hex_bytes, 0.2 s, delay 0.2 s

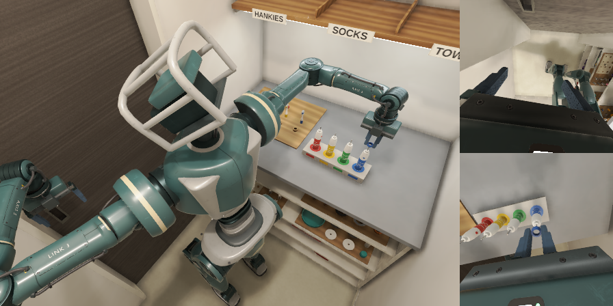R 473 752 646, 0 100 1, 77 1 -64, 20. L -592 693 382, 0 100 0, 72 0 70, 110. Base. Camera 943, -7 76 64, 100 9 0

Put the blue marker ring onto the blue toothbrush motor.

7F77F8848800800800E71800800800800800800000800800800
